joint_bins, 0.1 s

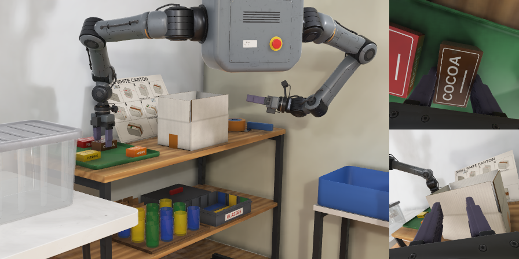R joints 52 71 -121 113 52 32 -114, 375 -187 212, 51 85 14, 85 -49 -16, 40. L joints 85 49 -123 76 -53 5 -117, 502 415 30, 0 0 -100, -84 -54 0, 54. Torso joints 562. Base. Camera -1909 893 551, 92 -34 -19, -34 -94 1

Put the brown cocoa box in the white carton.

128 128 128 128 128 128 128 109 138 136 130 142 118 125 133 136 128 128 128 128
